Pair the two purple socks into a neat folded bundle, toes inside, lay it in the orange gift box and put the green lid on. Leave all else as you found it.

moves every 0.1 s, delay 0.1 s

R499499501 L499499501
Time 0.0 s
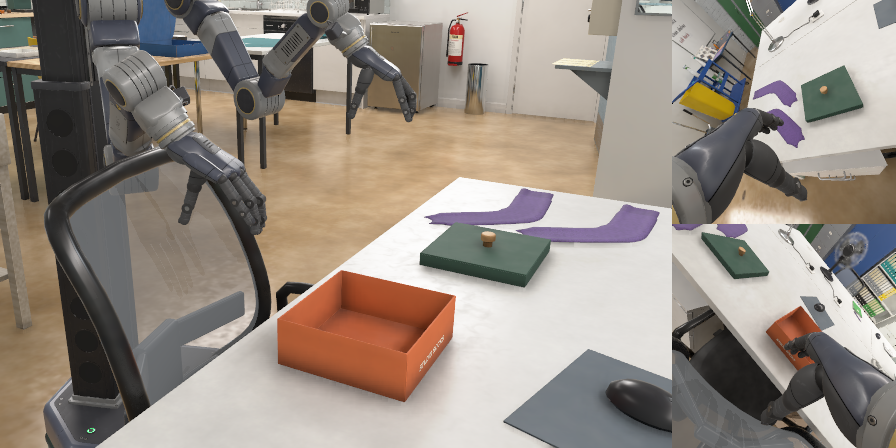C520 R456586496500600500599500485096t515488623i521606624m504606625r487607622l472604602e407582552 L523564599500600500401500515096t515512623i521394624m504394625r487393622l472396602e456564646

R499497501 L499497501
R499491501e500491500 L499491501e500491500
R499483501e500482501 L499483501e500483500
R499476501e501478499 L499477502e501478500
R499472501e502478496 L499473502e503477498
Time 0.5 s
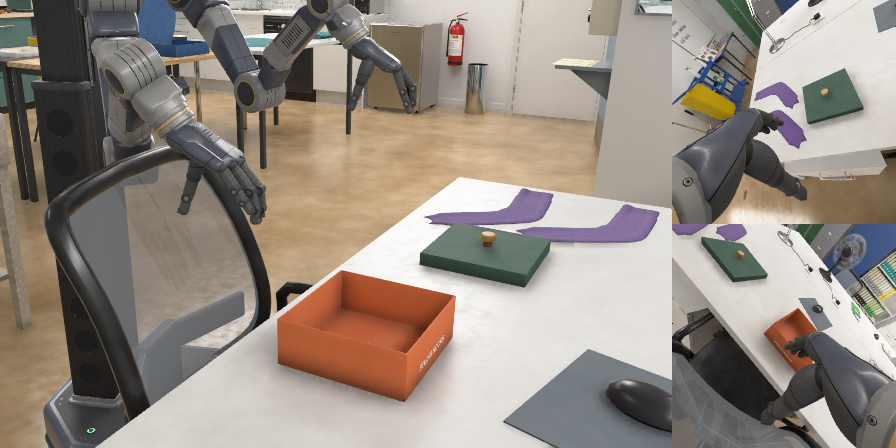C520 R456581496500600500599500485096t515488623i521606624m504606625r487607622l472604602e407578552 L523559599500600500401500515096t515512623i521394624m504394625r487393622l472396602e456560646

R500475501e501479497 L499475501e502478499
R499479501e500480500 L499479501e501479500
R499480501e500480501 L499481501e500480500
R499479502e500480501 L499480501e500480500
R499480502e500480500 L499480501e500480500
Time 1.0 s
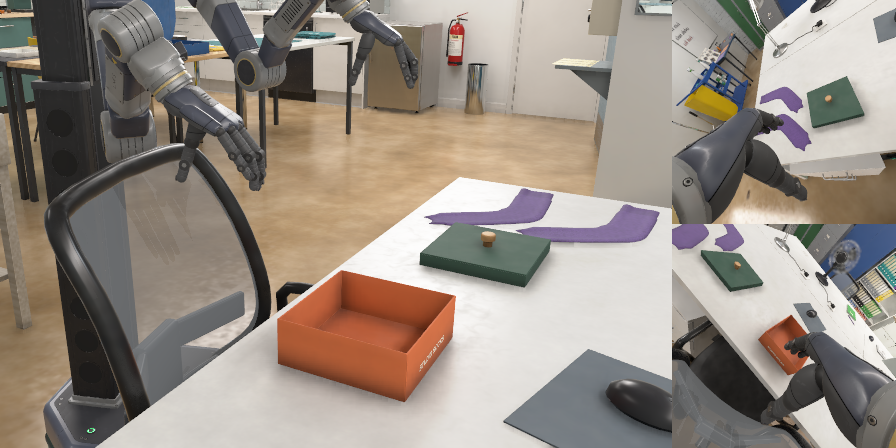C520 R456568496500600500599500485096t515488623i521606624m504606625r487607622l472604602e407566551 L523546599500600500401500515096t515512623i521394624m504394625r487393622l472396602e456548645

R499483501e499481502 L499483502e499482501
R499490501e498485504 L499490502e497487502
hold
hold
hold
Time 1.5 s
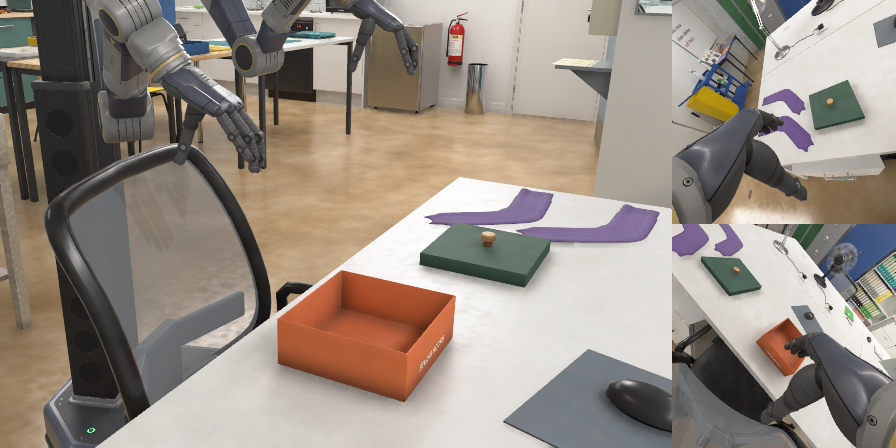C520 R456563497500600500599500485096t515488623i521606624m504606625r487607622l472604602e406558552 L522541599500600500401500515096t515512623i521394624m504394625r487393622l472396602e455540646

hold
L499498501
R499498501 B501502499
B505507495
B510514489
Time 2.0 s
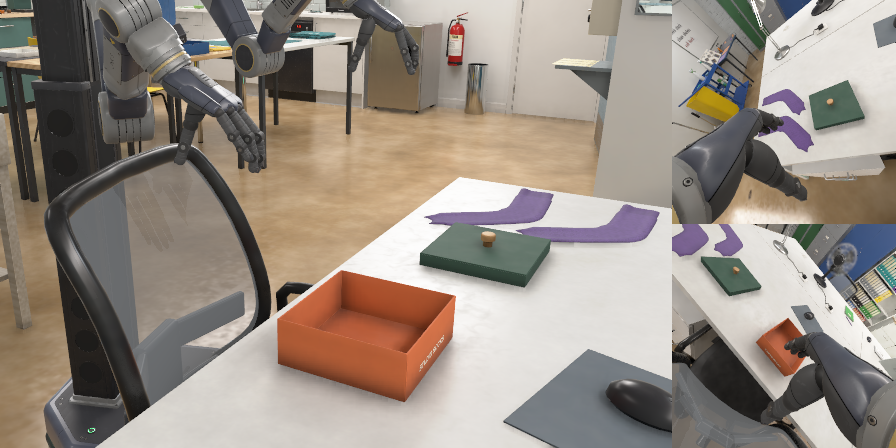C520 R456563497500600500599500484096t515488623i521606624m504606625r487607622l472604602e407558552 L523541599500600500401500516096t515512623i521394624m504394625r487393622l472396602e456540646

B515521483
B520528478
B524534473
B528539468
B532544464
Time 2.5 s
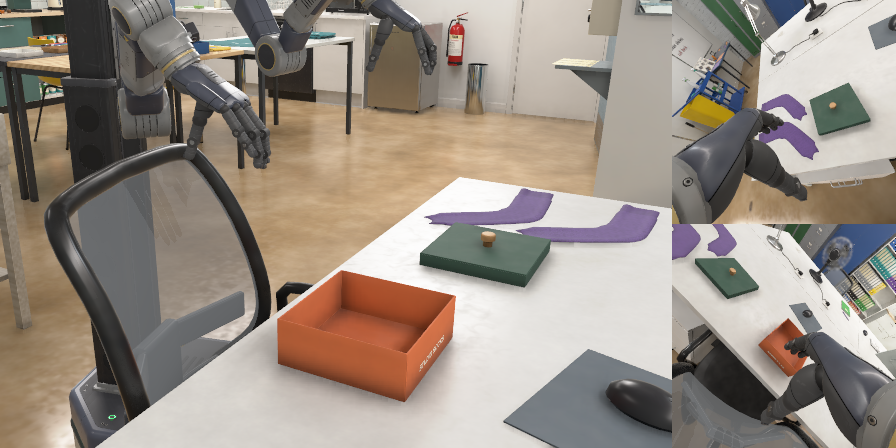C520 R458562504500600500597500476096t515488623i521606624m504606625r487607622l472604602e412558562 L533541601500600500403500523096t515512623i521394624m504394625r487393622l472396602e468540652

B535548461
B537551459
B539553457
B541555455
B541555455
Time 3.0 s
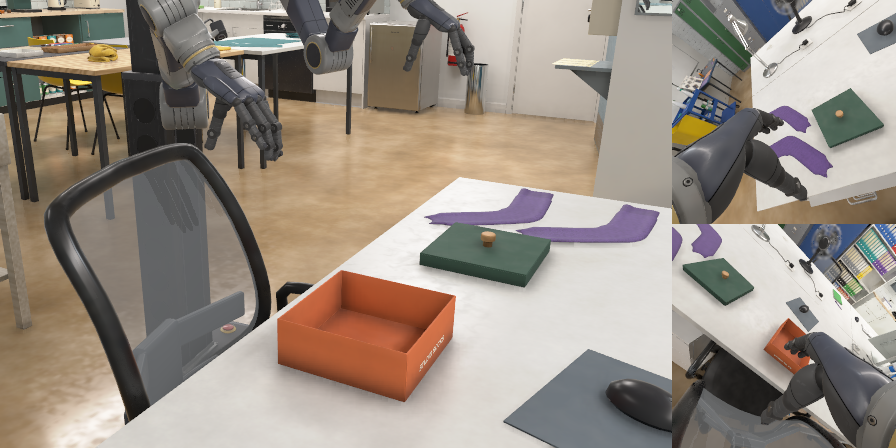C520 R463562518500600500592500461096t515488623i521606624m504606625r487607622l472604602e427558581 L552541601500600500408500539096t515512623i521394624m504394625r487393622l472396602e495540662

B540554456
B539553457
B537551459
B535548461
B532543465
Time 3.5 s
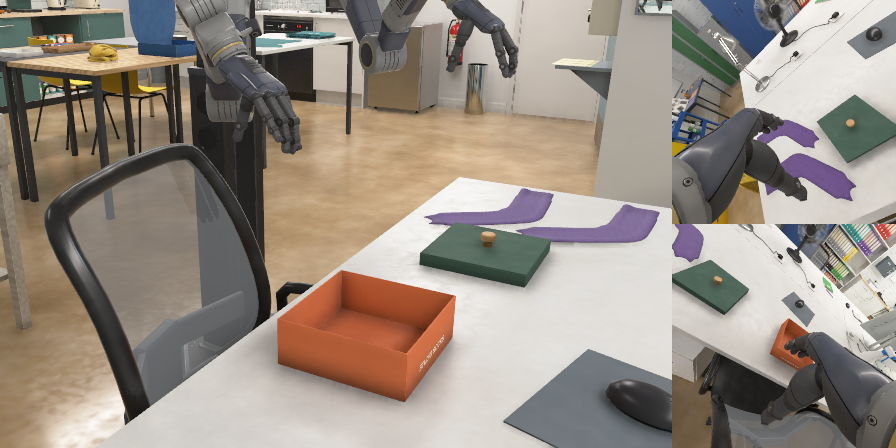C520 R471562531500600500585500447096t515488623i521606624m504606625r487607622l472604602e446558600 L573541599500600500415500553096t515512623i521394624m504394625r487393622l472396602e527540668

B528539469
B524533473
B519527478
B514520483
B509514489
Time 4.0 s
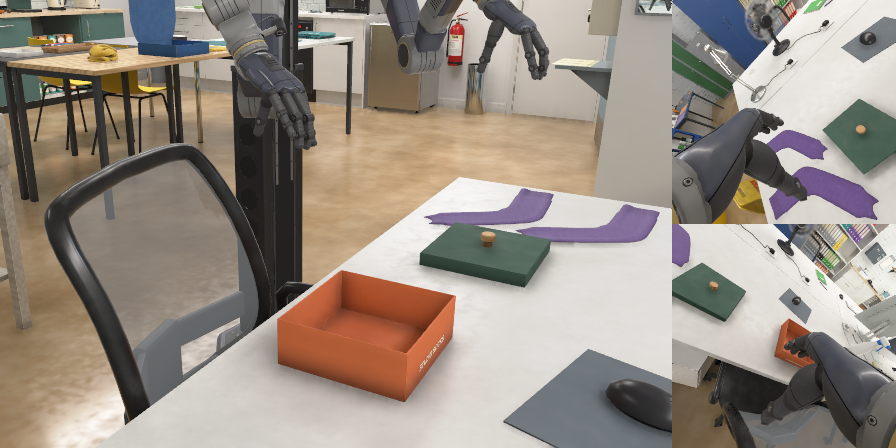C520 R478562538500600500578500438096t515488623i521606624m504606625r487607622l472604602e460558611 L586541595500600500422500562096t515512623i521394624m504394625r487393622l472396602e549540668

B505507495
hold
hold
hold
hold
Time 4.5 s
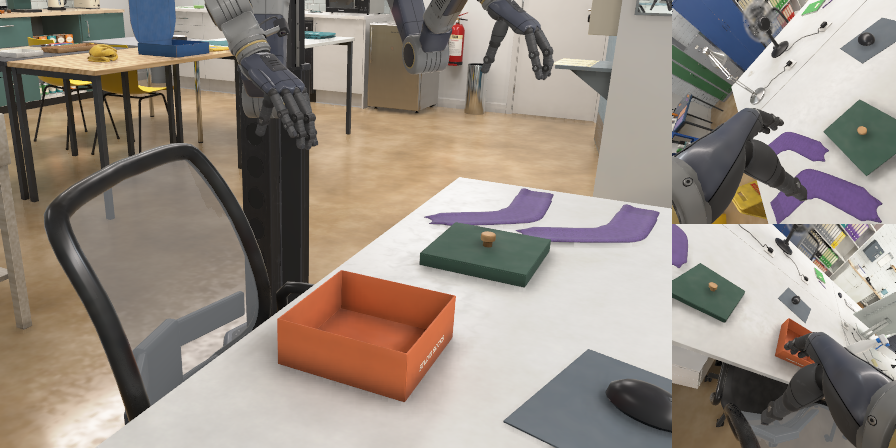C520 R478563539500600500577500437096t515488623i521606624m504606625r487607622l472604602e463558612 L587541594500600500422500563096t515512623i521394624m504394625r487393622l472396602e553540668

hold
hold
hold
hold
R505499504t500501501i500499501m500498500r500498500l500499501 L503500503t500499500i500501500m500502500r500502500l500501501
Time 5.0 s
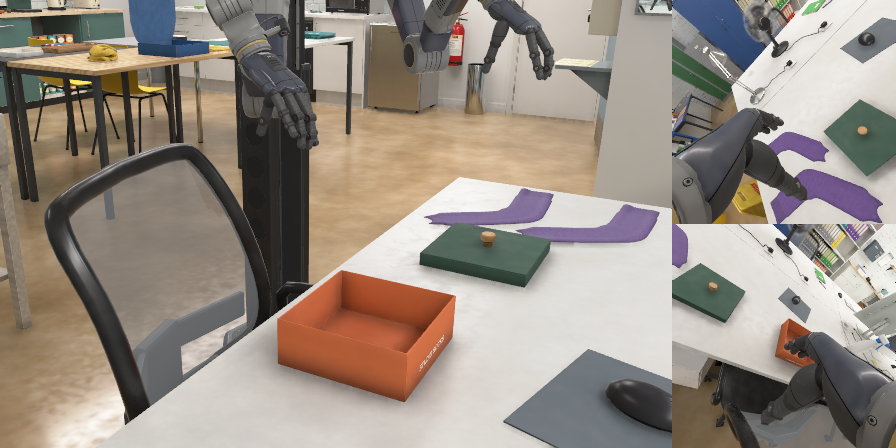C520 R478562539500600500578500437096t515488623i521606624m504606625r487607622l472604602e463558612 L587541594500600500422500563096t515512623i521394624m504394625r487393622l472396602e553540668

R512499507500501500500t500510501i500490501m500490500r500490500l500493504 L508501505500501499500t500490501i500510501m500510500r500510500l500507504
R523499511499502500500t500512501i500487501m500488500r500488500l500492504 L516503508501502498500t500488501i500513501m500512500r500512500l500508504
R533499516499503500500t500515501i500487500m500488500r500488500l501492504 L522505511501503498500t500485501i500514501m500512500r500512500l501508504
R541499519500504500500t500513500i500488500m500488500r500488500l501491503 L527507513501503497500t500487500i500512500m500512500r500512500l501509503
R546499521500504499500t500512500i500488500m500488500r500488500l500492503 L530507514501504496500t500488500i500511500m500512500r500512500l500508503
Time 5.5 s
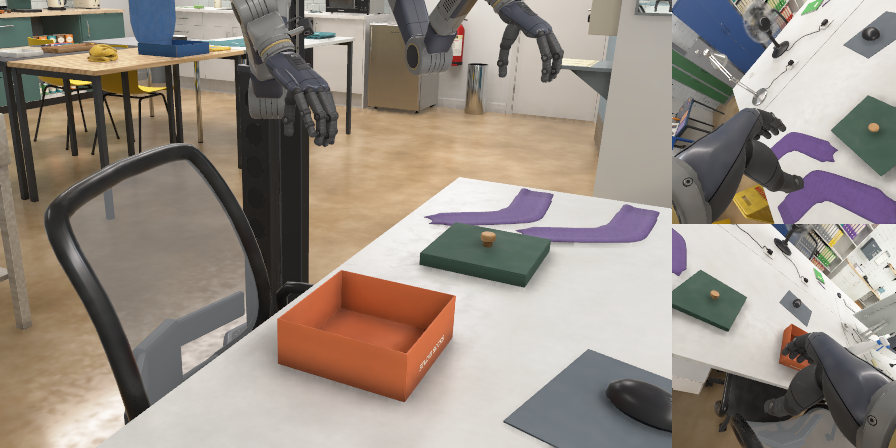C520 R490562544500600500575500434074t515503624i521590625m504593625r488593622l472595607e465559617 L595543598503600502425501566074t515497625i521410626m504407625r488407622l472405607e555541671

R548499522499504499500t500512500i500488500m500488500r500488500l500491502 L531507515501504496500t500488500i500510500m500512500r500512500l500509502
R548499522499504499500t500512500i500488500m500488500r500488500l500486501 L531507515501504496500t500488500i500512500m500512500r500512500l500514501
R548498522499504499500t500510500i500488500m500488500r500488500 L531507515502504496500t500490500i500512500m500512500r500512500
R547499522500504499500t500509500i500493500m500488500r500489500l500490499 L531507514502503497500t500491500i500511500m500512500r500511500l500510499
R547499522500504499500t500507500i500495500m500495500r500495500l500492500 L531507514501503496500t500493500i500506500m500505500r500505500l500508500
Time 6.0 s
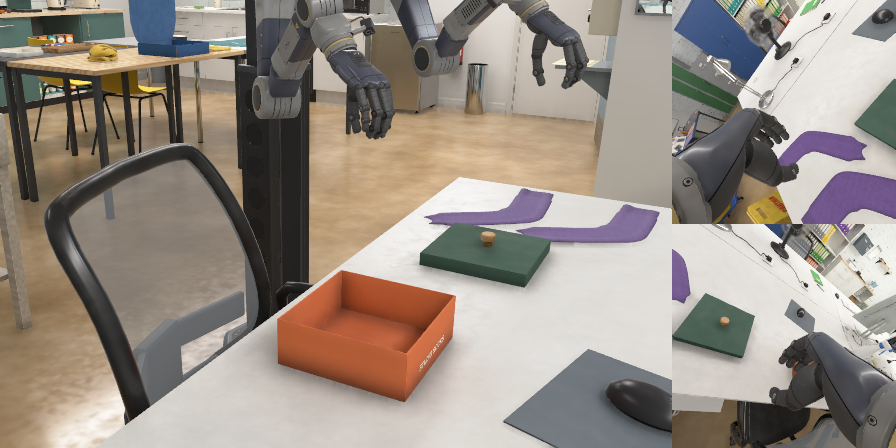C520 R517562555501600499570498428037t515520624i521571625m504573625r488573622l473577610e467560624 L613547605510599504430504571038t515480624i521428626m504427625r488427622l473423610e560543676

R548499521499504500500t500503500i500497500m500496500r500496500l500496500 L532507514501504496500t500497500m500504500r500504500l500504500
R548499521499504500500t500500499i500499500m500499500l500497500 L531507515501504496500t500500499i500501500m500501500l500503500
R547499522500504499500t500506498i500496499m500496499 L531507515501504496500t500496499i500504499m500503499
R547499522500504499500t500502500i500499500m500499500 L531507514501504496500t500498500i500501500m500501500
R547499521499504499500t500506499i500497499m500498499 L531507514502504496500t500495499i500503499m500501499
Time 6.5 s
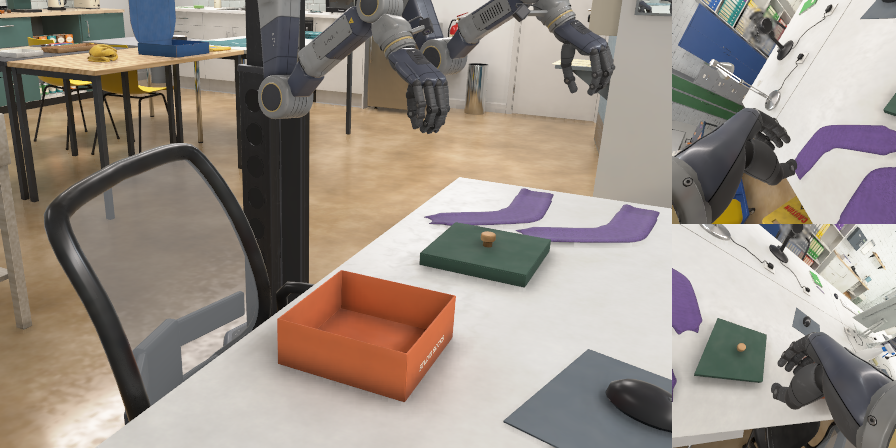C520 R544562566501600498564498423025t515527623i521566625m504567625r488568622l472570609e473559620 L631551612517598506436507576026t515474624i521434625m504433625r488432622l472430609e565543681

R548499521499504499500t501511498i500494499m500497499 L531507514502504496500t501491498i500504499m500503499
R547499522500504499500t500498500i500501500m500501500 L531507514501504496500t500501500i500498500m500499500
R547499522500504499500t500495502i500503501 L531507515501503496500m500499501
R547499521499504499500e533485487 L530507515501503496500
R547498521499504499500t500497501 L531506514501504496500
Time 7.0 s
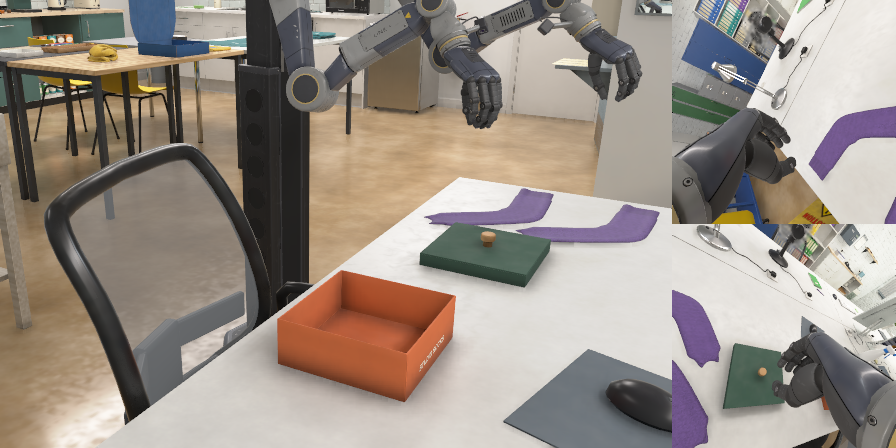C520 R571562578501600497558497418024t515528624i521566625m504567625r488568622l472570609e487554612 L650556620525597507442509581024t515472624i521433625m504433625r488432622l472430609e571542684

R547498521500504499500 L531507514501504496500t500501501
R547499521500504499500 L530507514501504496500
R546499521499504499500 L529507513502504496500
R541499519499504499500 L527506512501503497500
R534499516500503499500 L522504511501503497500
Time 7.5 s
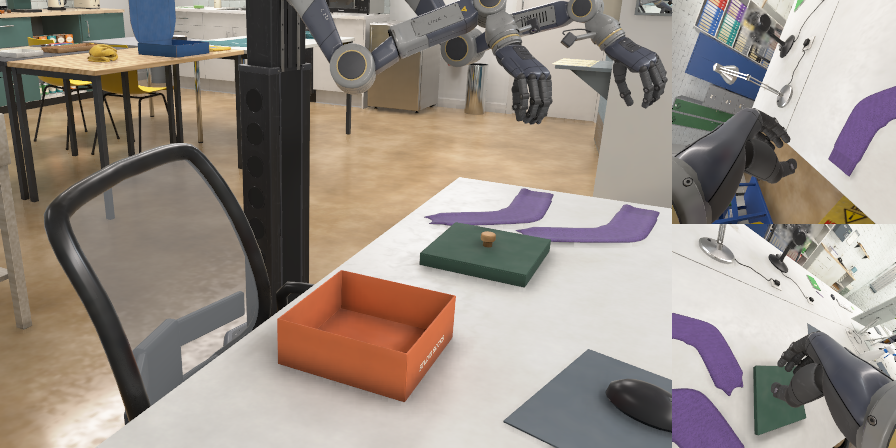C520 R598562589502600495551495414026t515526625i521567625m504567625r488568622l472570609e508543610 L668560627532594508449510585026t515474625i521433625m504433625r488432622l472430609e578538687

R524499511500502499500 L515502508
R513499507500501499500 L508501504500501498500
R505499503 L502500502
L499499500
hold
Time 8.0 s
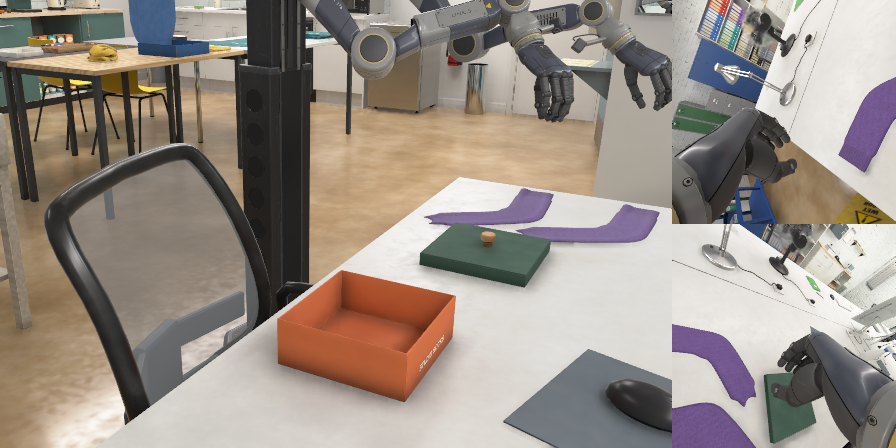C520 R608562593502600495548495413026t515526625i521567625m504567625r488568622l472570609e518536613 L674562630535593508452511587026t515474625i521433625m504433625r488432622l472430609e582535689

hold
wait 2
R497499499 L497498500
hold
hold
R498499500
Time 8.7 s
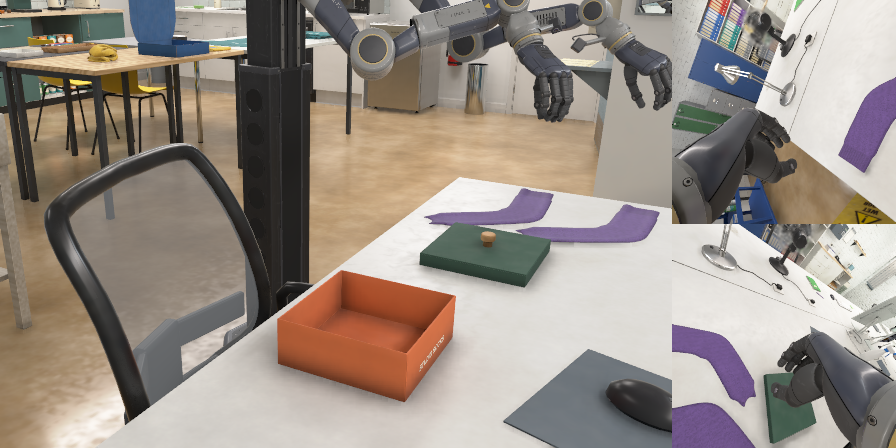C520 R607562593502600495549495413026t515526625i521567625m504567625r488568622l472570609e518536613 L674561629535593508452511587026t515474625i521433625m504433625r488432622l472430609e582535689

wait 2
R498501500 L498500501
R498505500e501504498 L498504501e501504499
R499511500e501510498 L498511500e502510499
R499517500e501516499 L498517500e502515499
R499522500e500519500 L499521500e501518499
